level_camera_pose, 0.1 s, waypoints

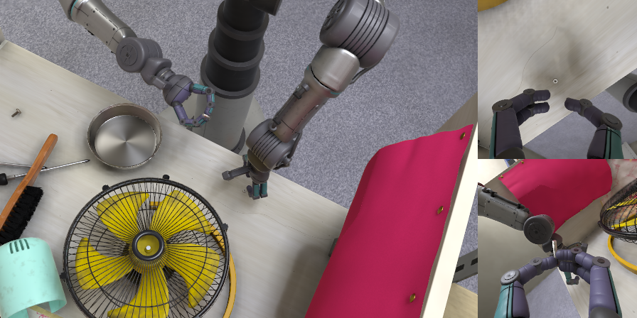R 61 736 436, 72 -3 -69, -57 54 -62, 0, tips 0 -6 84, 8 4 85, -8 6 85. L 155 878 388, -2 100 4, -31 -4 95, 14, tips 0 13 84, 8 -13 85, -8 -13 85. Camera 913, 14 89 44, 99 -15 0
R515684359572497431443554438000t500500500i500500500m500500500 L539719347498600504469496595014t500500500i500500500m500500500

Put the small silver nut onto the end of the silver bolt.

R514684359569505428431535436000t500512490i500490493m500487490 L539723347499600500471499596015t500499500m500499500
